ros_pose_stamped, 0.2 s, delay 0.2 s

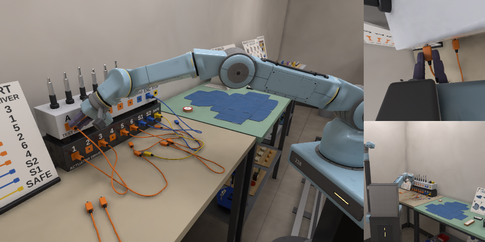R 906 -165 1026, 80 1 -60, -52 -48 -70, 15. Base. Camera 733 525 1325, -20 -89 -41, -98 22 1
pose: {position: {x: 0.9064, y: -0.1650, z: 1.0263}, orientation: {x: -0.772, y: 0.452, z: -0.382, w: 0.233}}
gripper: {position: 0.0147}
base: {forward: 0.0000, left: 0.0000, turn_left: 0.000}

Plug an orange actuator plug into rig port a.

pose: {position: {x: 0.9085, y: -0.1669, z: 1.0270}, orientation: {x: -0.770, y: 0.449, z: -0.389, w: 0.232}}
gripper: {position: 0.0000}
